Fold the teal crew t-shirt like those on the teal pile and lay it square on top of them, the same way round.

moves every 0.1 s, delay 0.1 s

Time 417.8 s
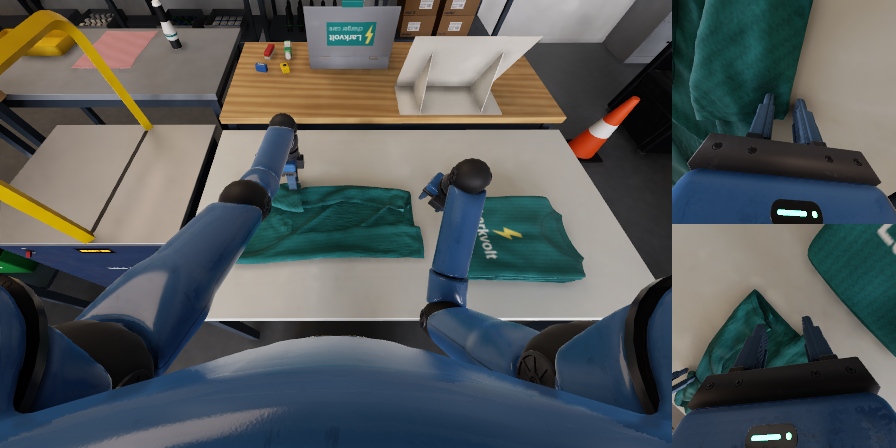C560 R569660361500593537577524440049e557649274 L460683397500600491500509600028e452608324 E500560

L500502499
hold
L500502500
L500503500
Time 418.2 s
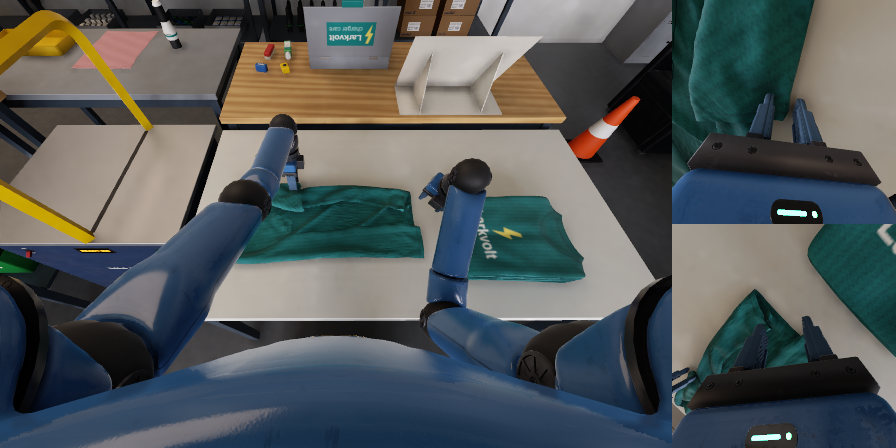C560 R569660361500593537577524440049e557649274 L460684397500600491500509600028e452608324 E500560

hold
hold
L500503499
hold
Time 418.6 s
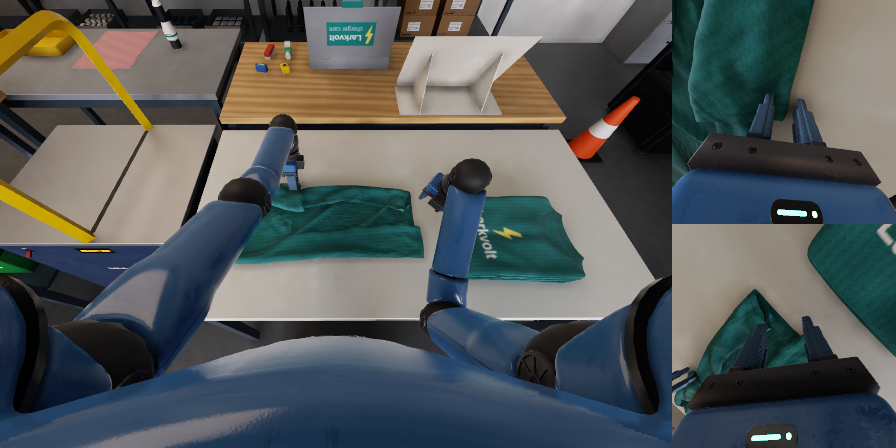C560 R569660361500593537577524440049e557649274 L460684397500600491501509600028e452607325 E500560

hold
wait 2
L500503500500500499497
hold
L500503499500500500500
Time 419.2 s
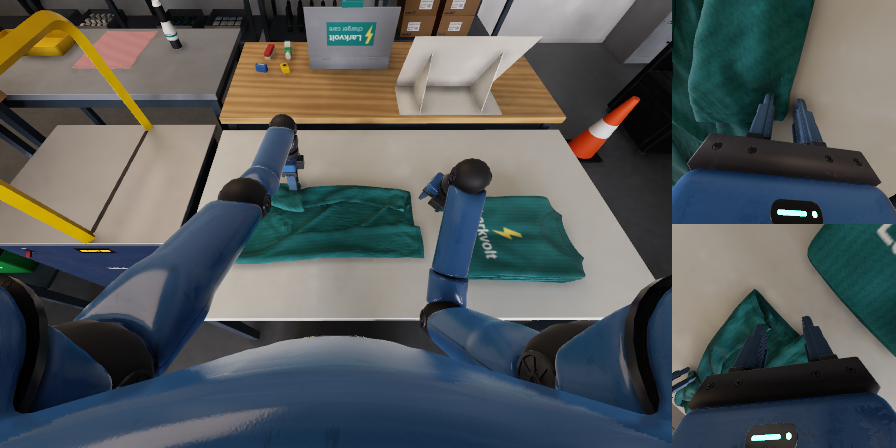C560 R569660361500593537576524440049e557649274 L460684397501600491501509600028e452607325 E500560

hold
L500503499500500500497
hold
L499503499500500500497
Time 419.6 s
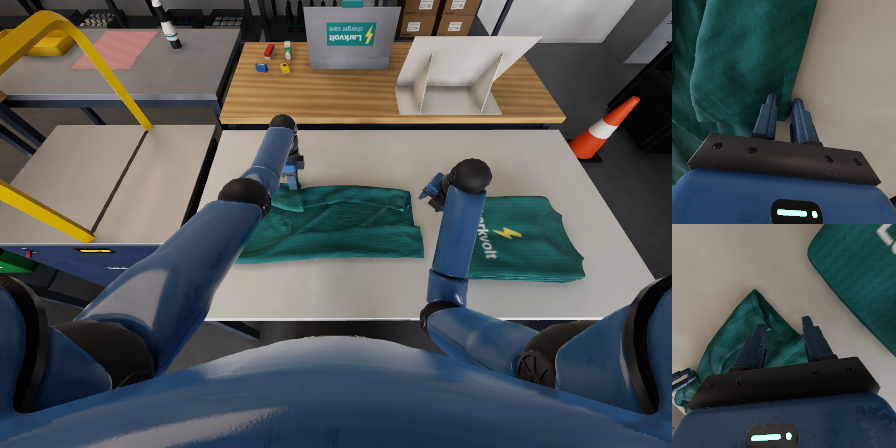C560 R569660362500593537577524440049e557649274 L460684397500600491501509600023e452607325 E500560

L500502498
L500503498501500500497
L500503498
L499503498500500500497
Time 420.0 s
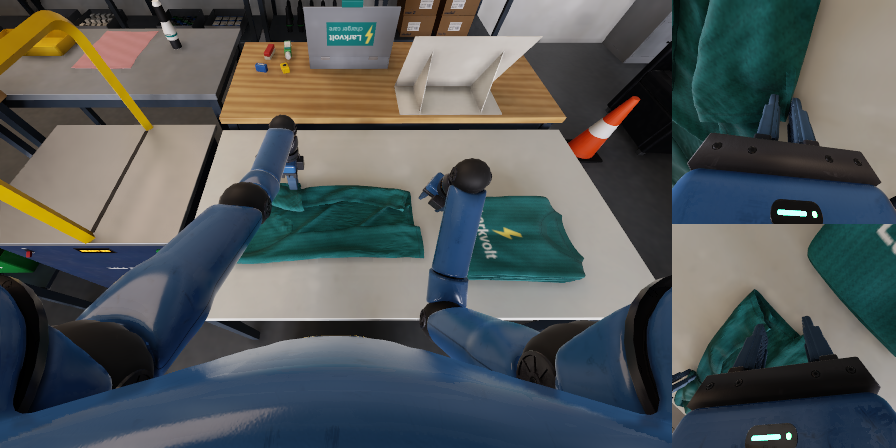C560 R569660361500593537577524440049e557649274 L460684396500600491501509600017e452609324 E500560

L499503498
L500503498500500500497
L500503498
L500503498500500500497
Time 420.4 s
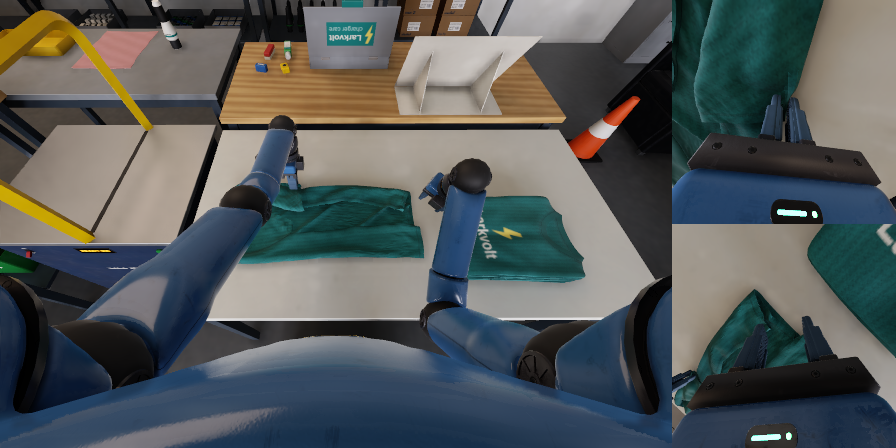C560 R569660361500593537576524440049e557649274 L460684396501600491501509600011e452611323 E500560

hold
L500503498500500500497
hold
hold
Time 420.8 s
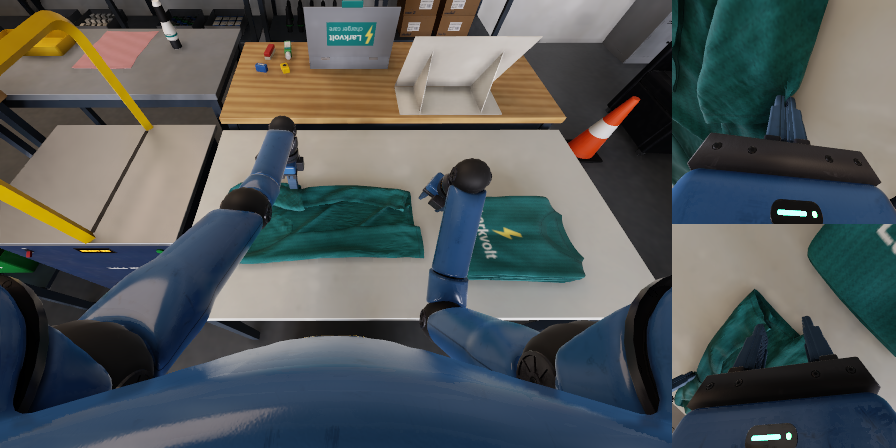C560 R569660362500593537577524440049e557649274 L461684395501600491501509600003e452612322 E500560

hold
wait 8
L499498499
L499493498501501500500
L498489498502501500500
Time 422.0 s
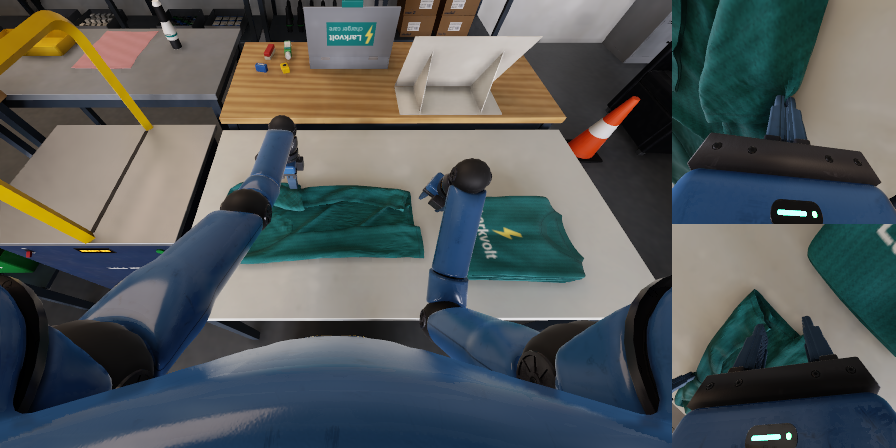C560 R569660361500593537577524440049e557649274 L460683395501600491501509600003e452612322 E500560

L498487497502501500500
L498486497502502500500
L498485496503503500500
L497486495503503500500
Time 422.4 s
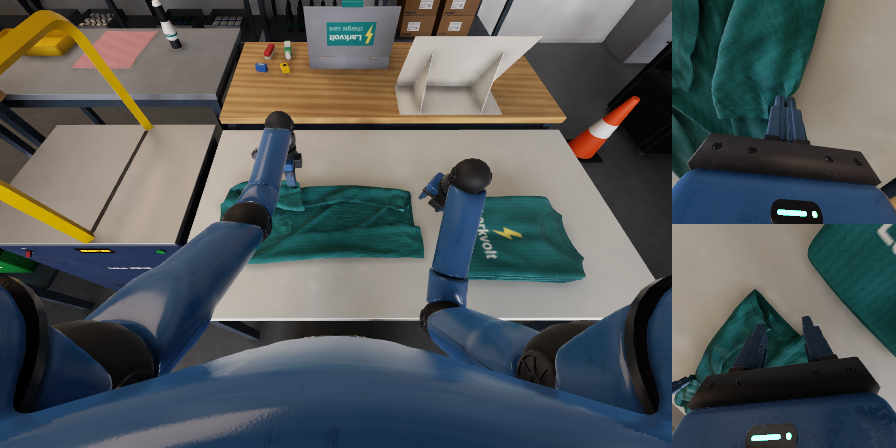C560 R569660361500593537577524440049e557649274 L460677394500600495504505600003e451618318 E500560

L497487495503503500500
L497488495503504500500
L497489494503504500500
L497489494503503500500
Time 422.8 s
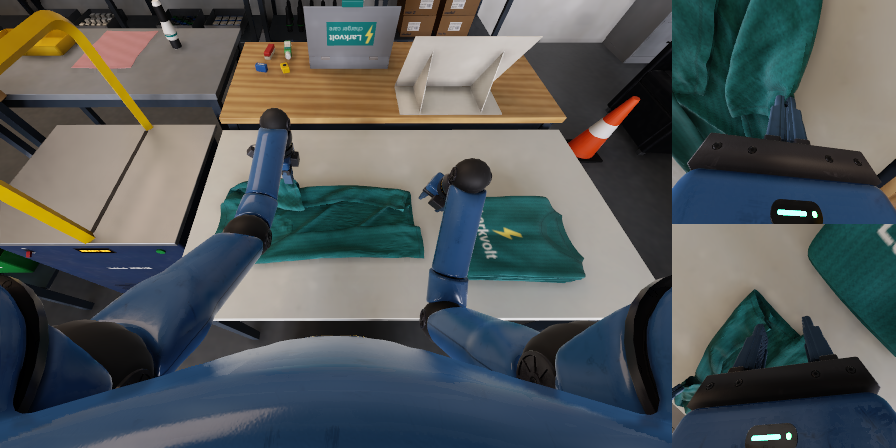C560 R569660361500593537577524440049e557649274 L458672391500600500509500600003e451624313 E500560

L497491494503503500500
L498495497
hold
hold
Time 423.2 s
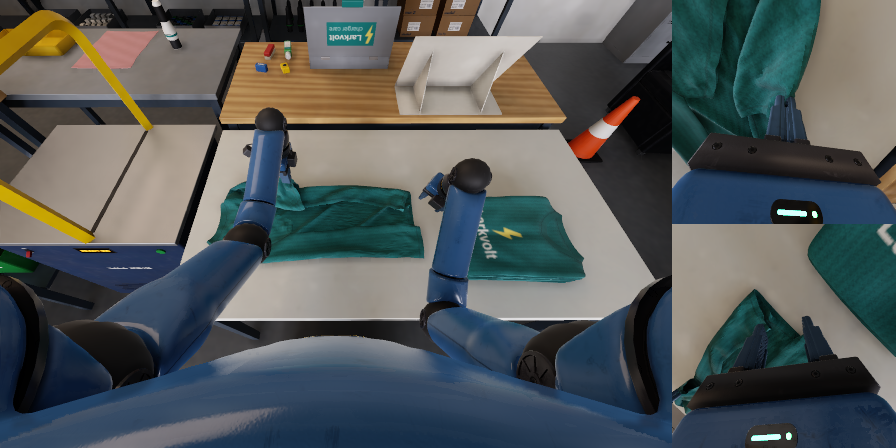C560 R569660361500593537577524440049e557649274 L457669390500600503512497599003e450627310 E500560

hold
hold
hold
L498493496503502500500
L495488493505503500500
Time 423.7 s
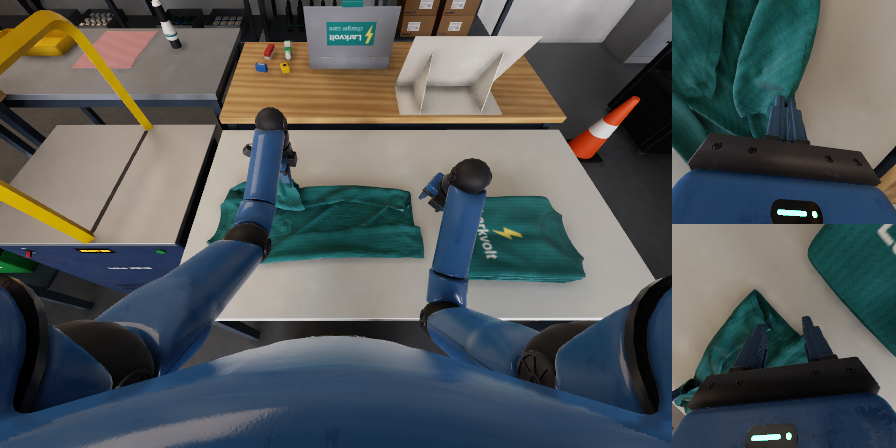C560 R569660361500593537577524440049e557649274 L457669390500600503512497599003e450627310 E500560

L493486491506504501500
L492485490506505501500
L492487489506505501500
L492489489506505501500
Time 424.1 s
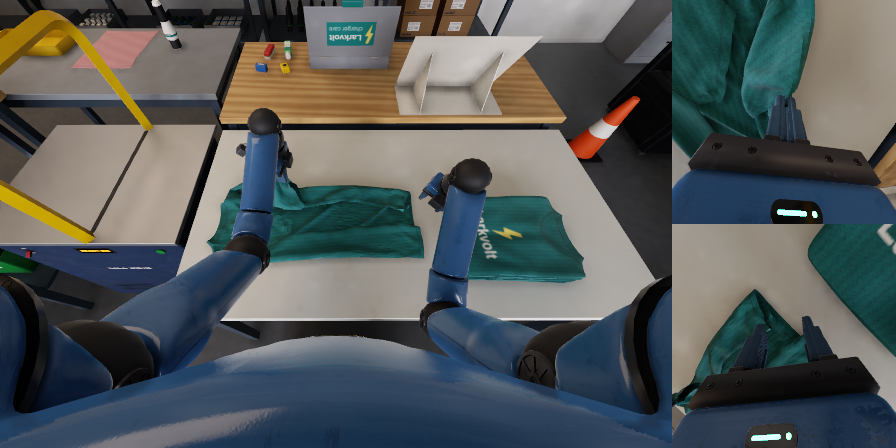C560 R569660361500593537577524440049e557649274 L455663386500599512518488598003e449632304 E500560

L491492487507505501500
L491494486507506501500
L490497485506507501500
L489499483505508502500
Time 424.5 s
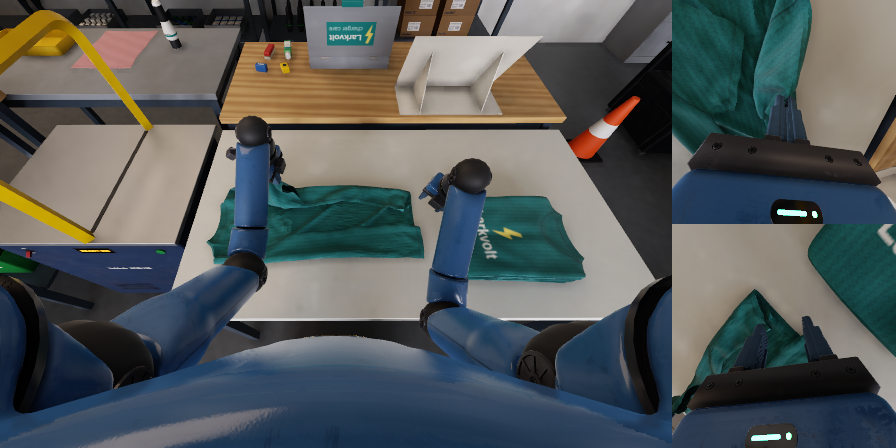C560 R569660361500593537577524440049e557649273 L451659380500597522527478594003e447638296 E500560

L489500482504509503500
L489500481504509503500
L489500480505509503500
L489500480505509503500
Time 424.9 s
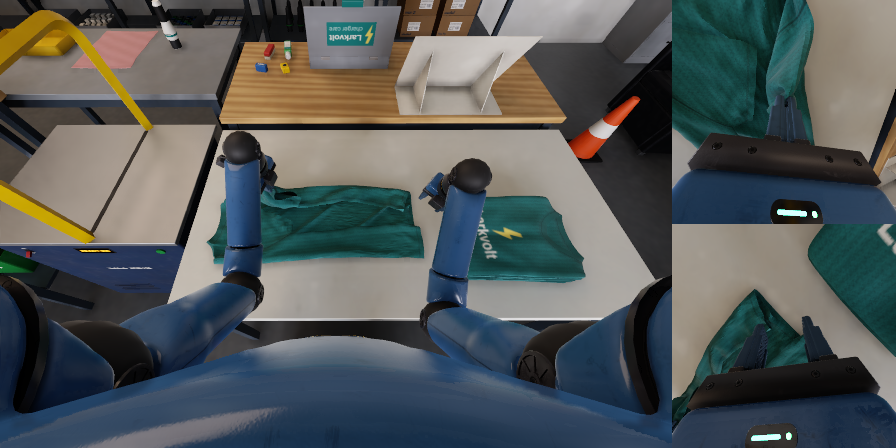C560 R569660361500593537577524440049e557649274 L446658372500596530540473588003e445644287 E500560

L490501481505509502500
L491502482504509502500
L491506482503509502500
L492509482503509501500
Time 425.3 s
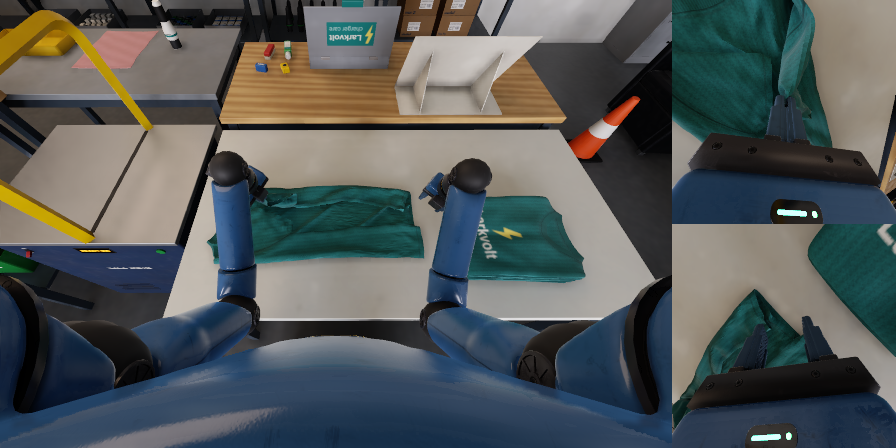C560 R569660361500593537577524440049e557649274 L441659364501593537552468579003e443648276 E500560

L492511483503509501500
L493513483503509501500
L494514484503509501500
L494514486503508501500
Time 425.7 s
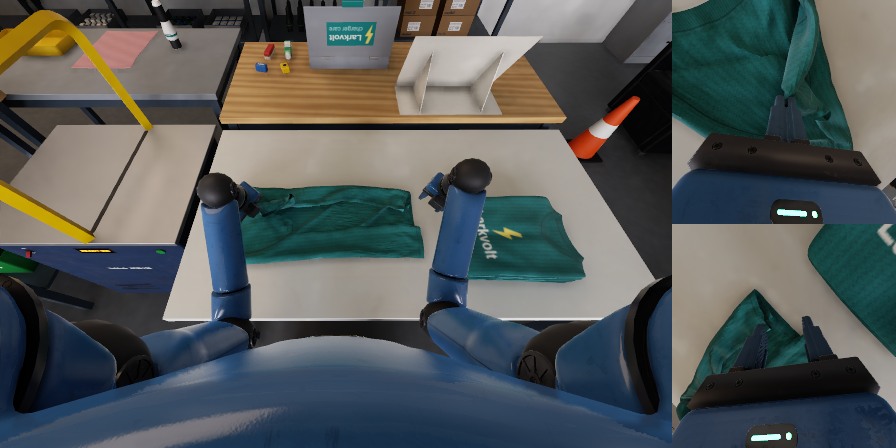C560 R569660361500593537577524440049e557649274 L438664356505591541563466569003e442652264 E500560

L494513488502507501500
L496513489501505500500
L496514489501504499500
L497515490501504499500
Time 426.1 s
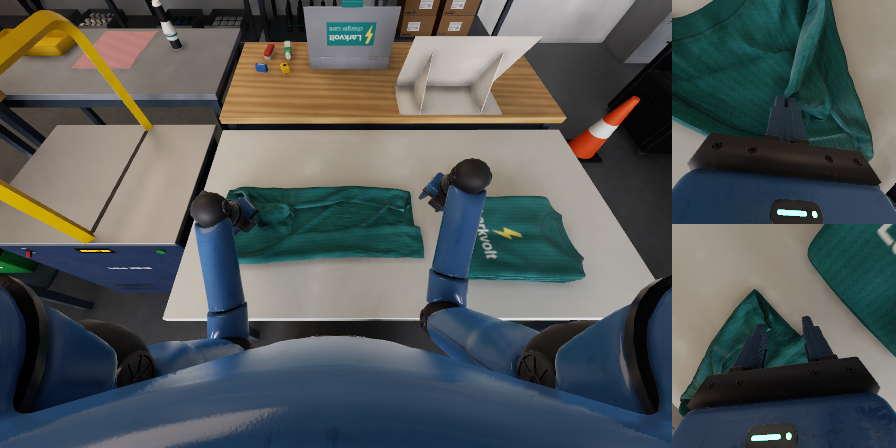C560 R569660361500593537577524440049e557649274 L435670350509590543571464561003e443653255 E500560

L497514491501504499500
L498512493501504500500
L498507496501502500500
hold
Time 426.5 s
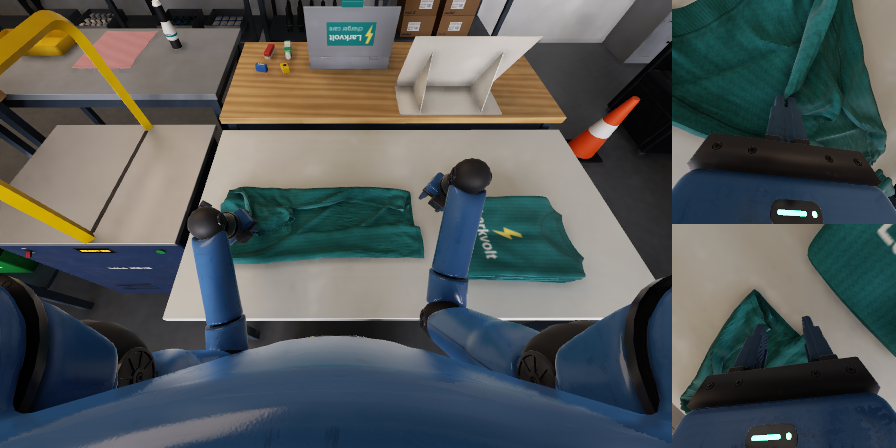C560 R569660361500593537577524440049e557649274 L434676347512589544574463556003e444653249 E500560

L500500500
hold
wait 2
L498501500498500497500
L495503501496500493500
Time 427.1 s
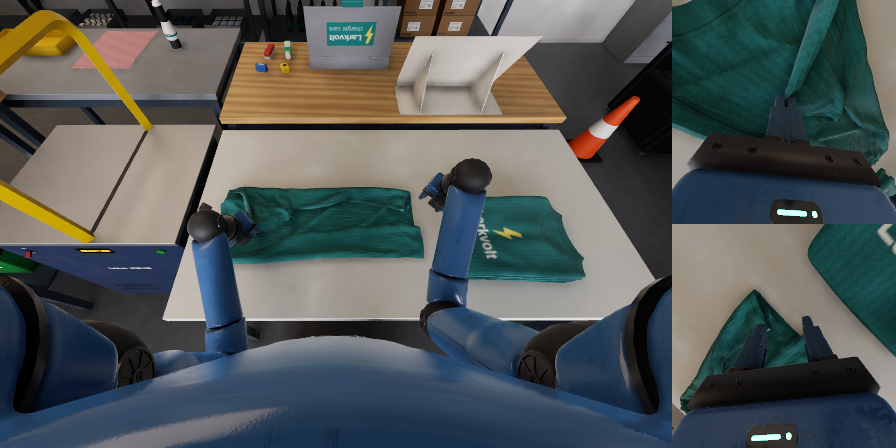C560 R569660361500593537577524440049e557649274 L434677346513589544574462556003e444653248 E500560

L493504501495500490500
L493504501495499489500
L493503502495499489500
L493503501494499489500
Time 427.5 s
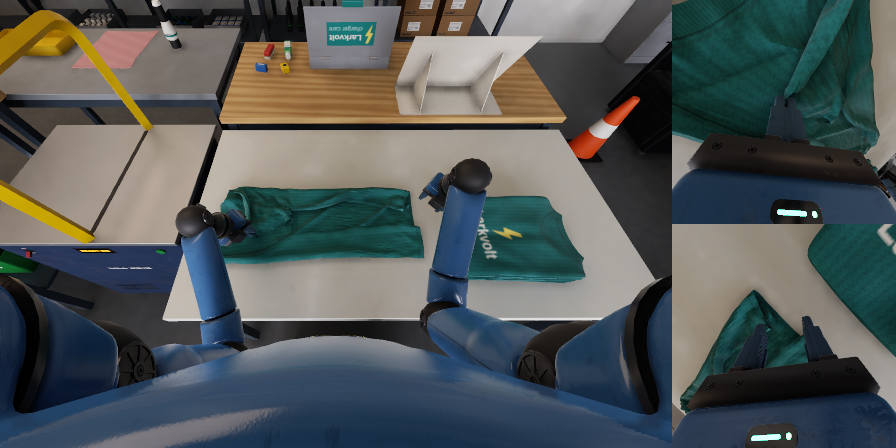C560 R569660361500593537577524440049e557649273 L431679347525589538568456559003e442653253 E500560

L494503501495500490500
L495503501496500492500
hold
L499500500499500499500
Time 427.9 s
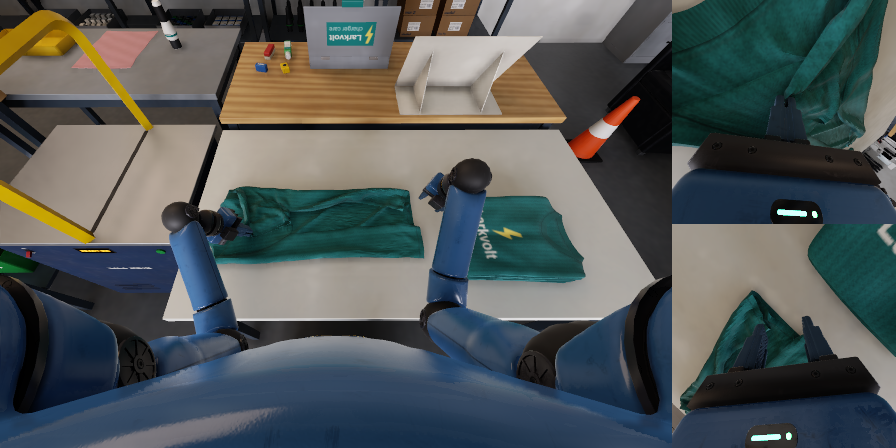C560 R569660361500593537577524440049e557649274 L429680347538587531561451563003e438652259 E500560

hold
hold
hold
hold
R499499500500500500505 L500499500500499500540
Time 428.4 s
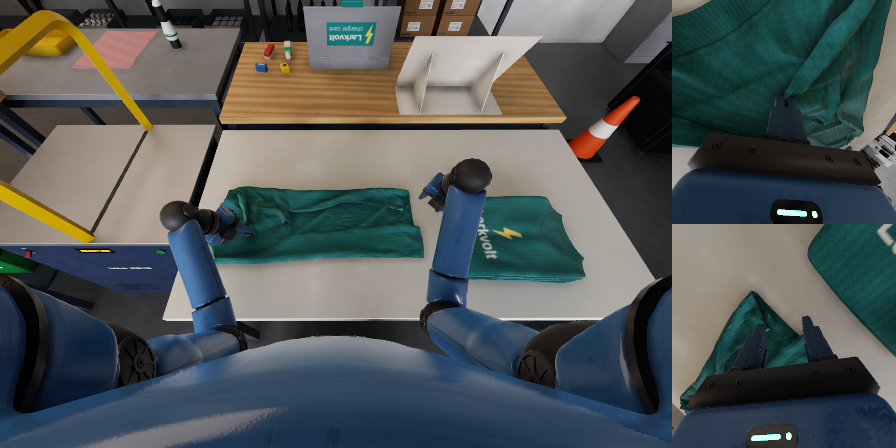C560 R569660361500593537577524440049e557649274 L428680347539587530560451563003e438652260 E500560

L500499499500499499540
L500499499500499499540
R500500501 L500500500500500500540
R499500502499501500500 L500500500500500501540
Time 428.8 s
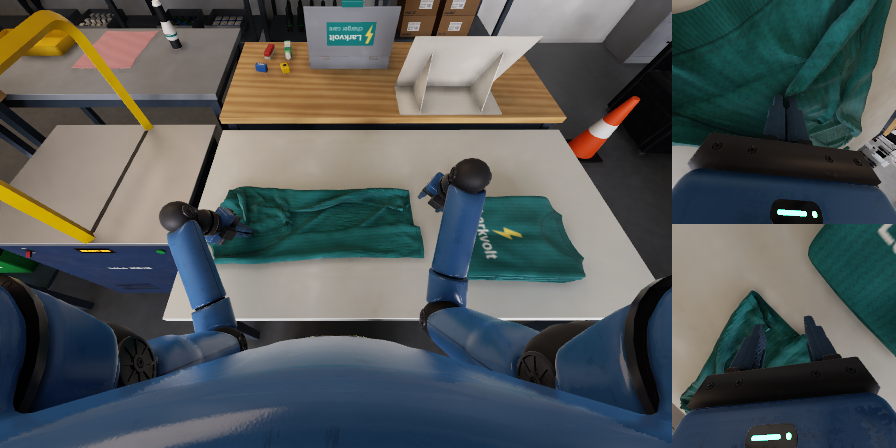C560 R569660361500593537576524440054e557649274 L428680347539587531559451564014e438652260 E500560

L500500500500500500529
R499499501
R499499501499500500500 L499500499500500500500
R499500502 L496495496
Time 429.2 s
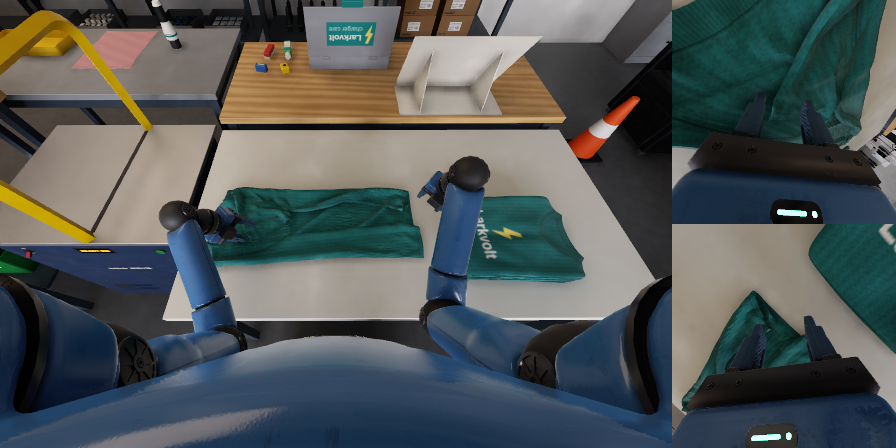C560 R569660362501593536576523439054e557648275 L428679348539587531559451564050e438652260 E500560

R498500502499500500500 L493487494
R498499501 L491480494
R499499501499501500500 L491477494
R499499502 L493477494
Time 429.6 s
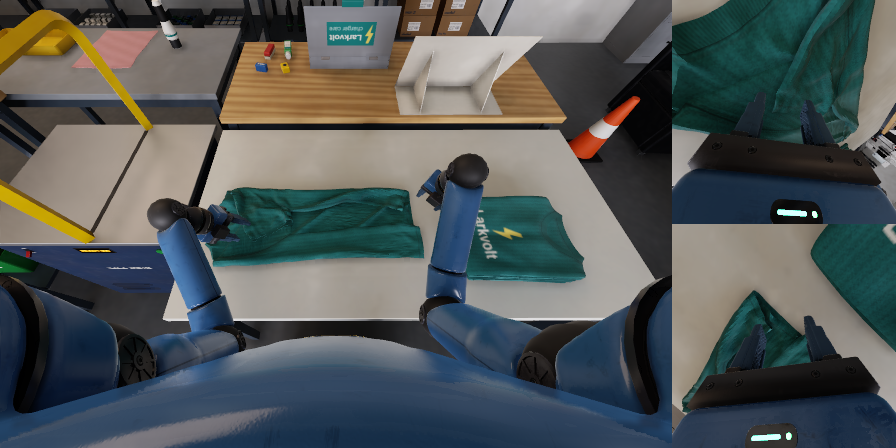C560 R568660363501594535576522439054e557648276 L425673345539587531559451564050e437652260 E500560

R499499502499500500500 L496479495500498500500
R499500501499500500500 L501484496498492500500
R499500502499501500500 L508487497497487500500
R499499502499501500500 L516488498497485500500
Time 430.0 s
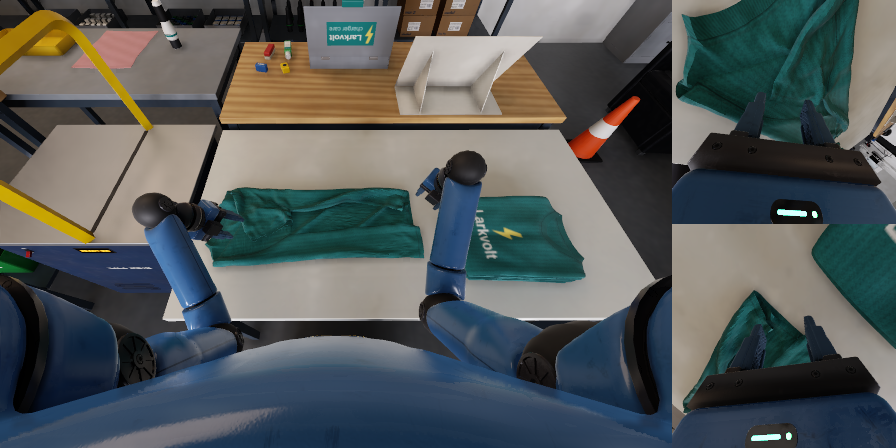C560 R568660364501594533575521438054e557647277 L425665343536587533554452569050e436652262 E500560

R499499502 L522488498497485500500
R499499502499500500500 L528489499497484500500
R499500502498501500500 L532491499497484500500
R499500501 L534492499497484500500
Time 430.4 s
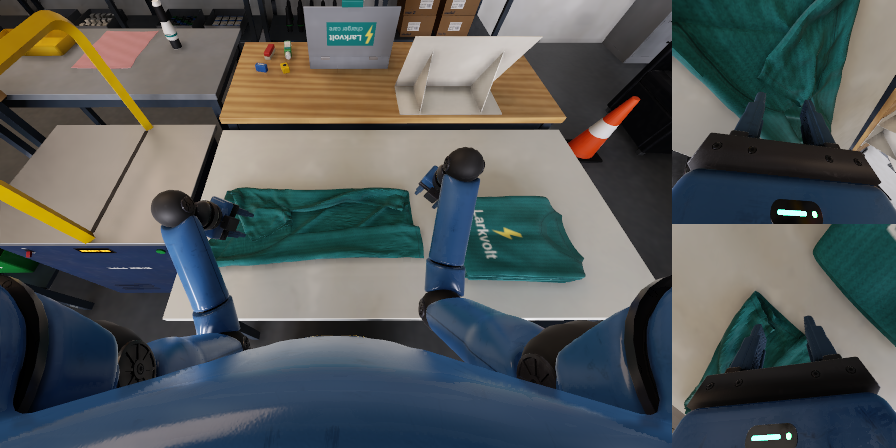C560 R567659365501595532575520437054e557647279 L435660342527589536535456582050e440652259 E500560

R499500501 L535494499497483500500
R498499502499500500500 L534495499497483500500
R498499502 L532496498497484499500
R499499502499501500500 L531498498497486497500
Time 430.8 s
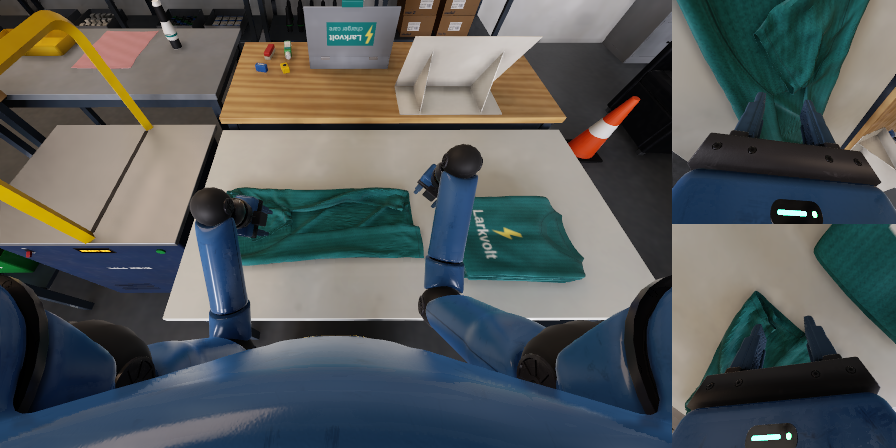C560 R566659366502595530574519436054e557646281 L451657342517591538513460591050e443653256 E500560

R499499502499501500500 L531498498498488496500
R498499502499501500500 L531498498498489496500
R498500502 L531498497498489497500
R499500502499500500500 L532499497499489497500
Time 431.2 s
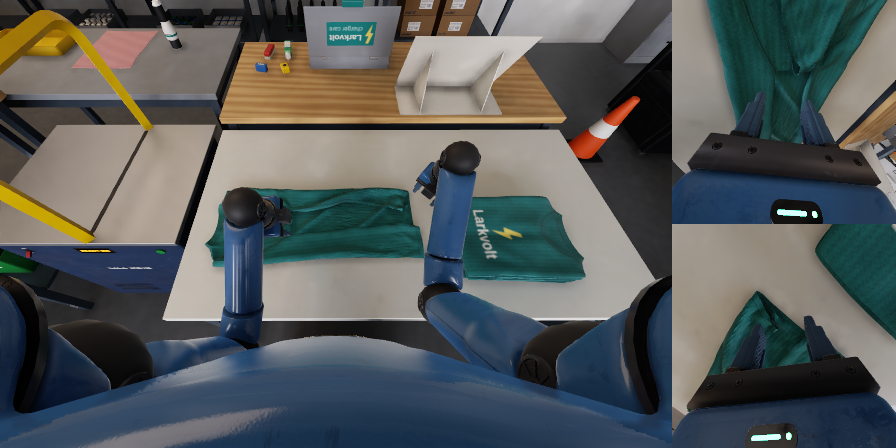C560 R566659366502596529573518434054e557645282 L465657341514592538493463593050e446653257 E500560

R499499502498500500500 L532499497499488496500
R499499502 L531499497498488496500
R499499502499501500500 L531499497498489496500
L531499497498489496500
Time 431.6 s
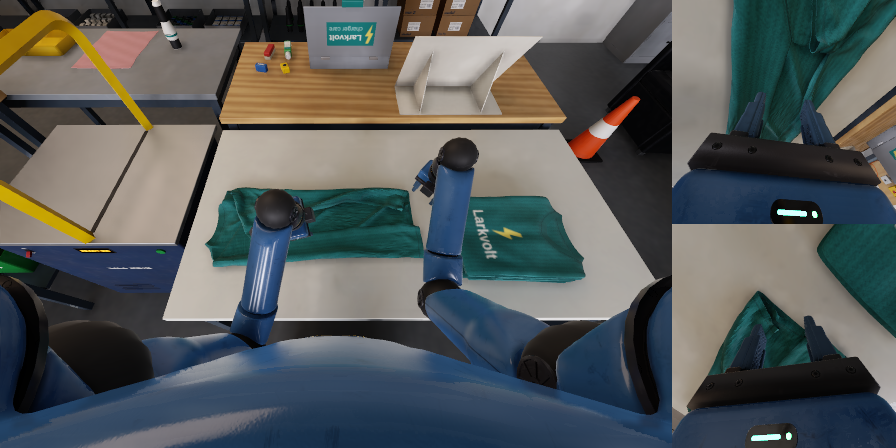C560 R565659367502596527573517434054e556645284 L479656339512592538475466590050e449652259 E500560

R499500501499501500500 L531499497498489497500
R499500502 L531499497498489497500
R498499502499500500500 L530499497498490496500
R498499502499500500500 L529500497498491496500
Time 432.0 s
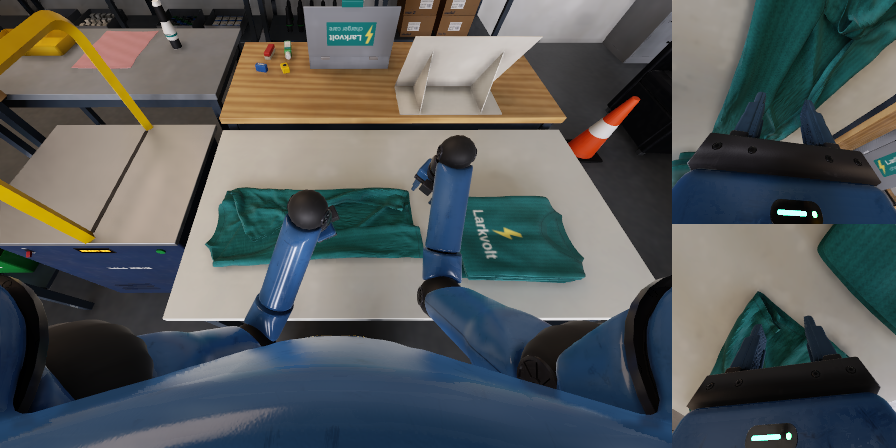C560 R565659368502597525572516433054e556644286 L493656338510592537458470585050e454651262 E500560

L529500497498492496500
R499499501499501500500 L529501497497493496500
R499499502 L529501497497494496500
R499500502499500500500 L528501496498493497500
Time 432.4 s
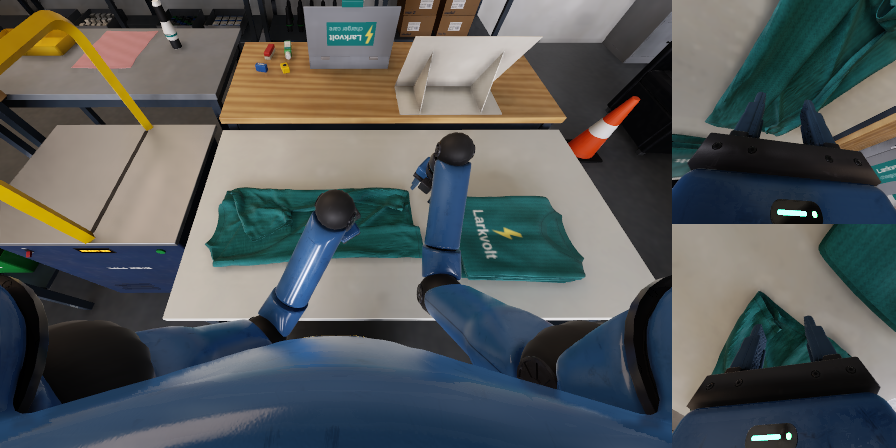C560 R564659369503597524572515432054e556643287 L506656337511593535446476581050e459650266 E500560

R499500501 L526502496498493497500
R499499501499500500500 L526502497498494496500
L525502497497494496500
R499500501499501500500 L524502497497494497500
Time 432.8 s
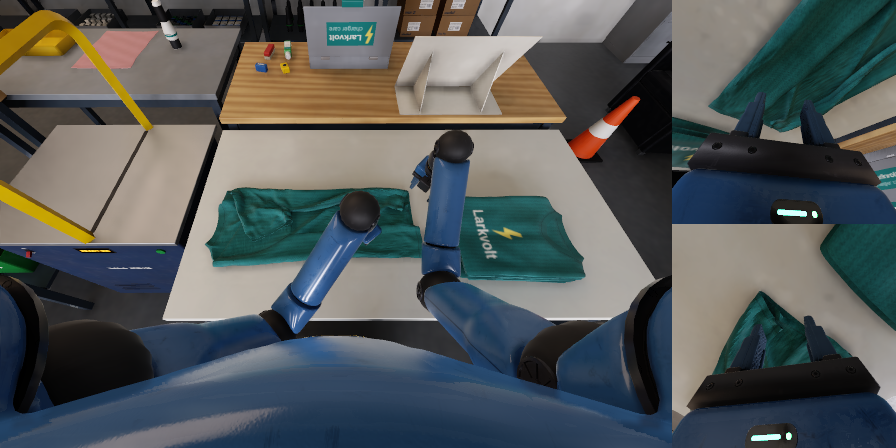C560 R564659370503597522572514432054e556643288 L517657335512594533437481575050e465648268 E500560

R499500501 L523502497498494497500
R499499501 L522501497498495497500
L519501498498496497500
L512501499499497498500
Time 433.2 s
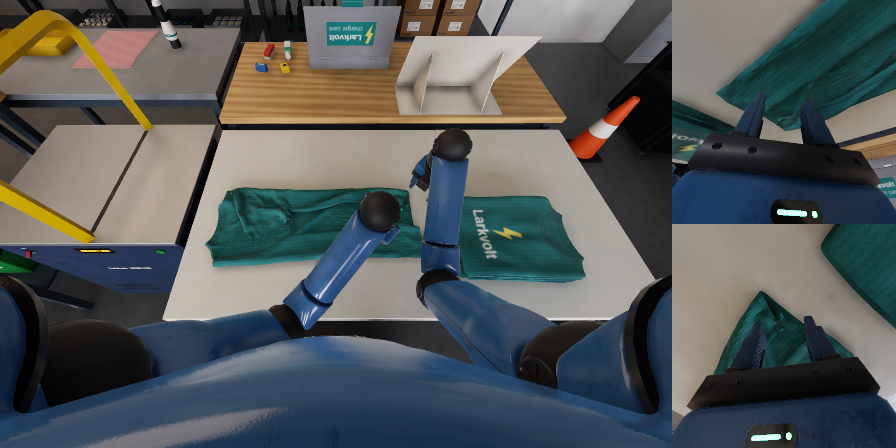C560 R563659370503598521571513431054e556642289 L528658334513594530430487570050e470646270 E500560

R500500500
hold
hold
hold
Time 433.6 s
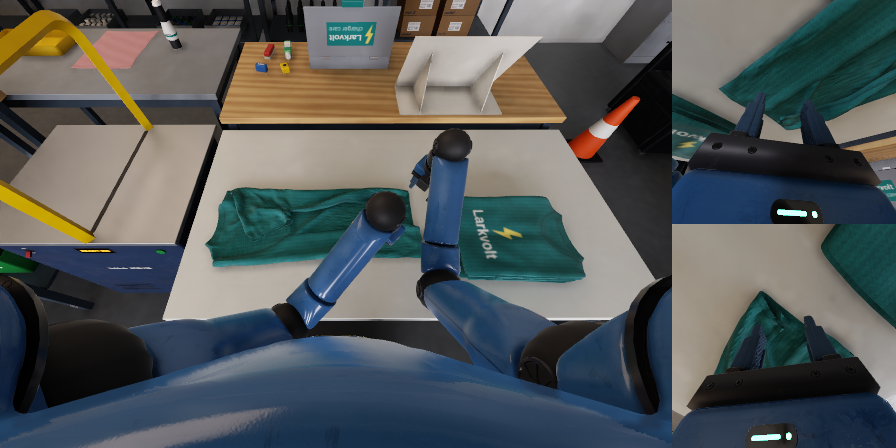C560 R563659370503598522571513431054e556642289 L530658334513594530428488569050e472645271 E500560

hold
B499498501
B498495505
B497490510
B495485515
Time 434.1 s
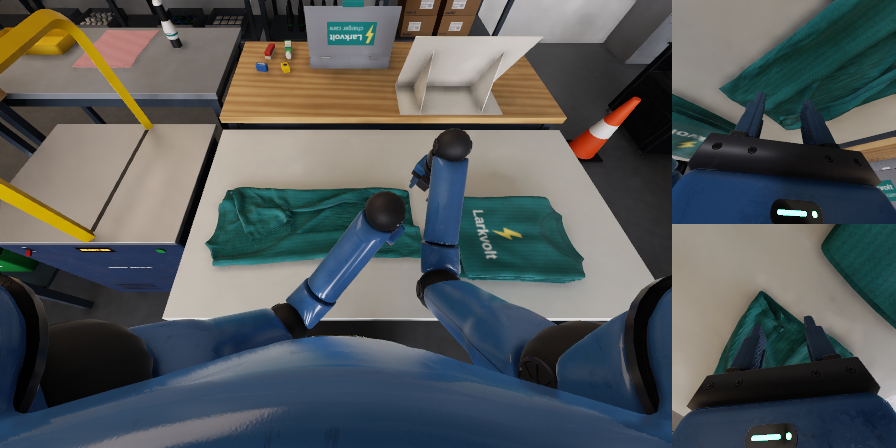C560 R564659370503598522571513431054e556642289 L530658334513594530428488569050e472646271 E500560

B493479520
B492474525
B491470530
B490466534
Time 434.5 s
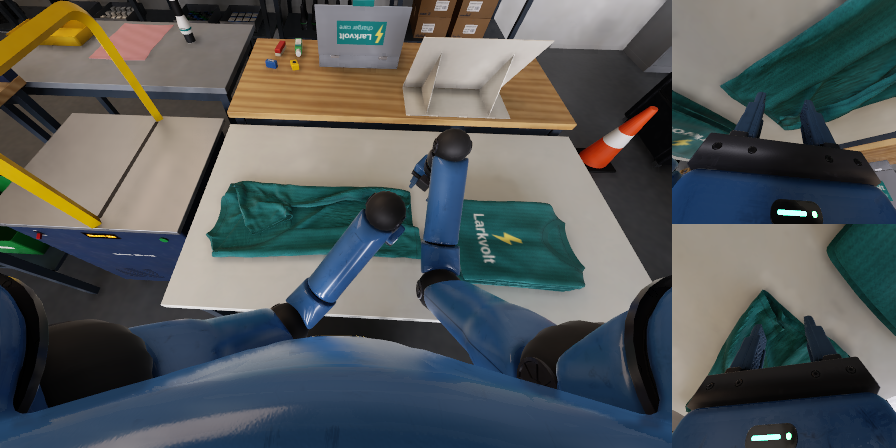C560 R564659370503598522571513431054e556642289 L530658334513594530428488569050e472646271 E500560

B489463538
B488460541
B487457544
B487453546
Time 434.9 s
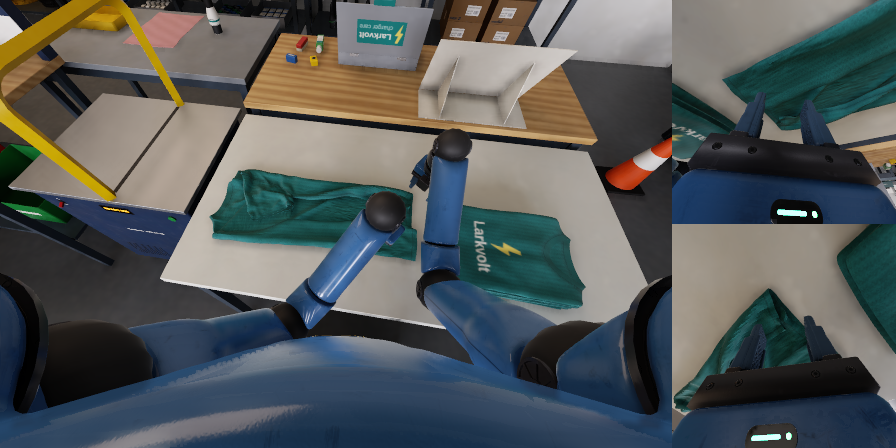C560 R564659370503598522571513431054e556642289 L530658334513594530428488569050e472646271 E500560

B486451548
B486450550
B486450551
B486450551
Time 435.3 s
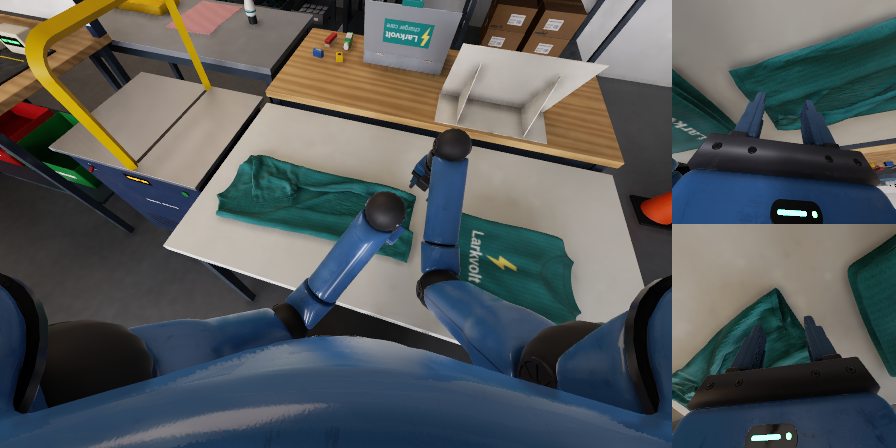C560 R563659370503598522571513431054e556642289 L529658334513594530428488569050e471646271 E500560

B486450551
B486450550
B486451549
B486454546
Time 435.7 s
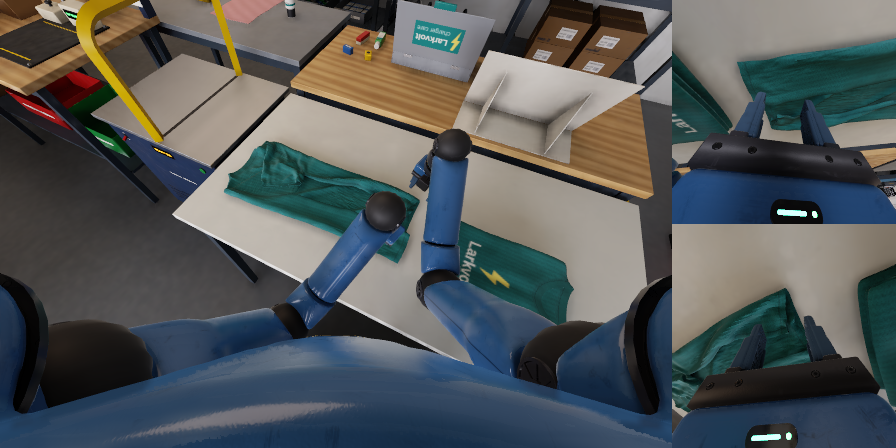C560 R564659370503598522571513431054e556642289 L530658334513594530428488569050e472646271 E500560

B487457544
B488459541
B489462538
B490466534
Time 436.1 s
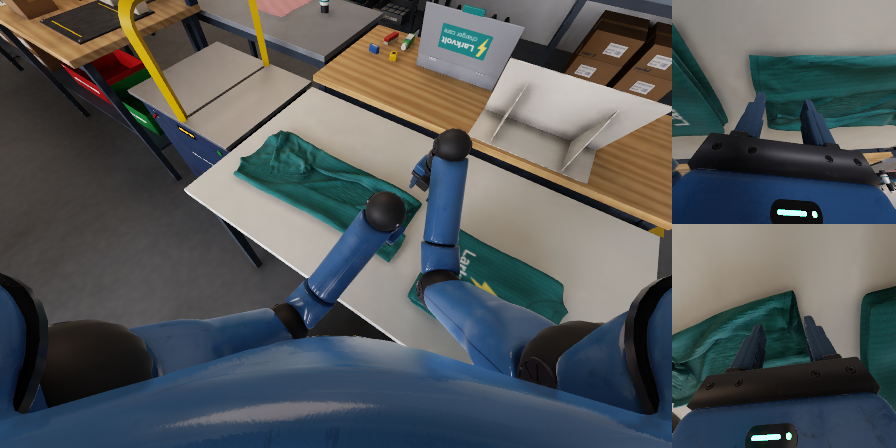C560 R563659370503598522571513431054e556642289 L529658334513594530428488569050e471646271 E500560

B491470530
B492475526
B493480521
B495484516
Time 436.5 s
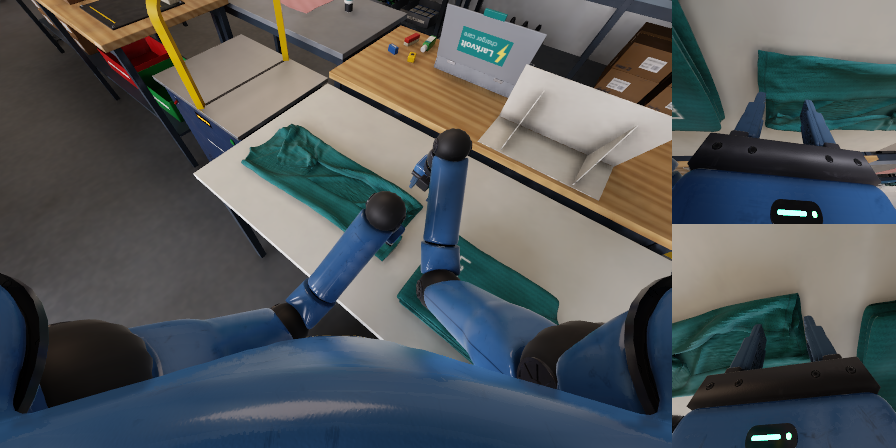C560 R563659370503598522571513431054e555642289 L529658334513594530428488569050e471646271 E500560

B496489511
B498495506
hold
hold
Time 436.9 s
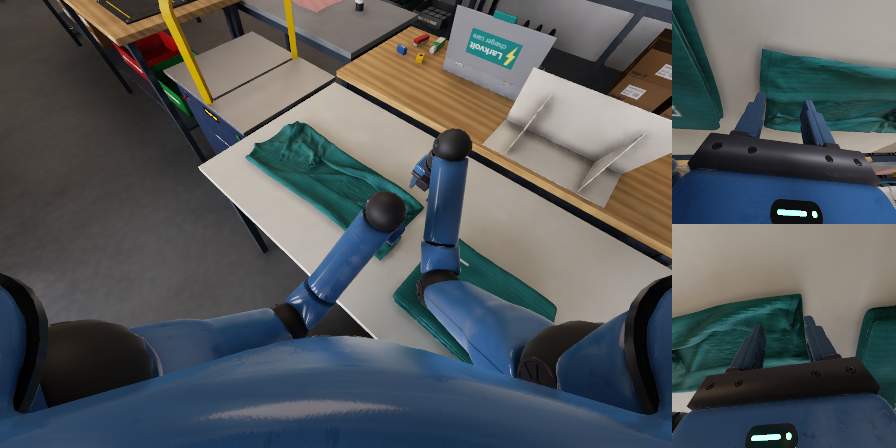C560 R563659370503598522571513431054e555642289 L529658334513594530428488569050e471646271 E500560

R499504500499500500500 L500504499499500501500
R501509500498500501500 L503509498498500502500
R503512500498500502500 L505511497498500502500
R503512500498499502500 L504512496498499502500
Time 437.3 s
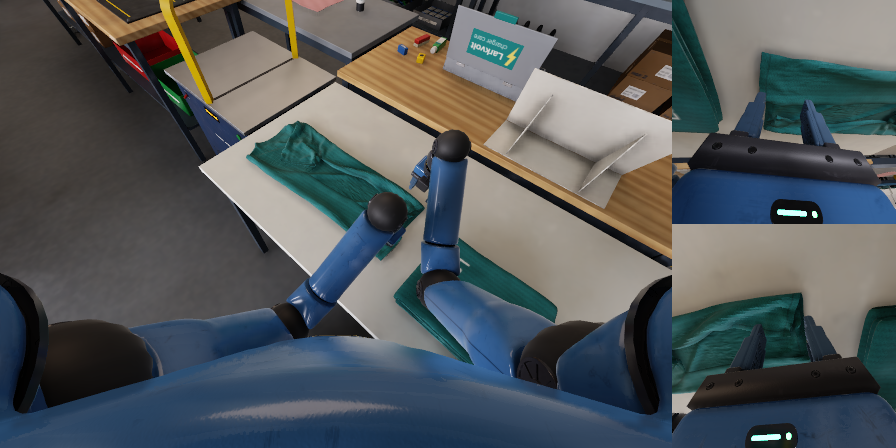C560 R564661370502598520571512431054e556642289 L530660334512595529428488569050e472645271 E500560

R501512501498499502500 L503513497497499503500
R500513501498500502500 L503514497497500503500
R501514500498500502500 L503514498497500503500
R502515500497499502500 L502514498497499503500
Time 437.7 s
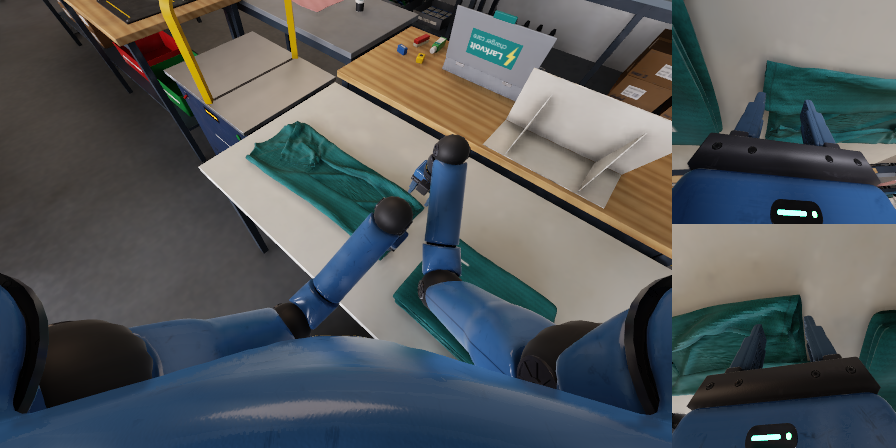C560 R564666371499599517571513431054e557642289 L532666332508597525428488569050e473645271 E500560

R502514500497499502500 L502514498497499502500
R501514500498500502500 L502514498497500502500
R500514500498500502500 L501514499497500502500
R500513500498499502500 L500514499498500502500
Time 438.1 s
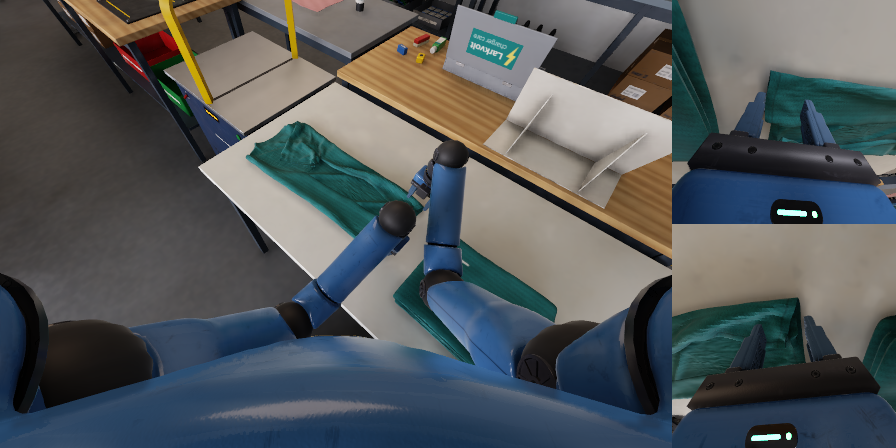C560 R565673371496599513571512431054e558642289 L532673332503598520428488569050e474645271 E500560

R501512500498499502500 L500513500498500502500
R501512500 L500513499498500502500
R500512500499500501500 L500512499498499502500
R500510499498500502500 L500510499
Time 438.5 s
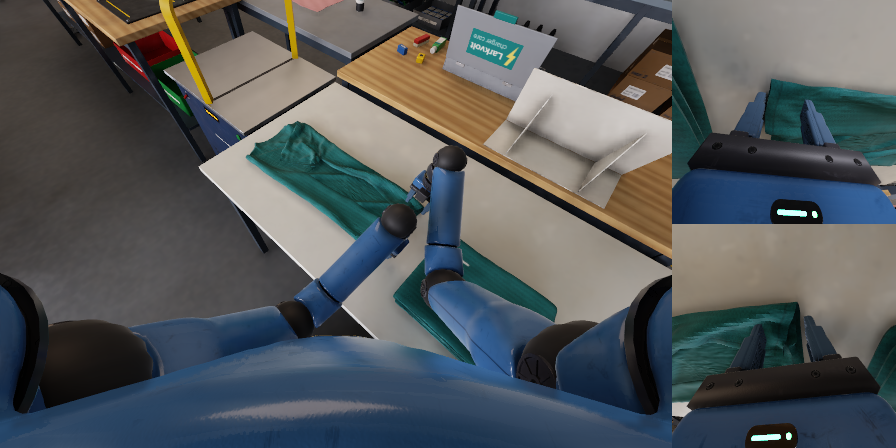C560 R565679371493599510572512431054e558642289 L533679331500599517429488569050e474644272 E500560

R500505499 L500505500
R500501500
L500500500500500501500
hold
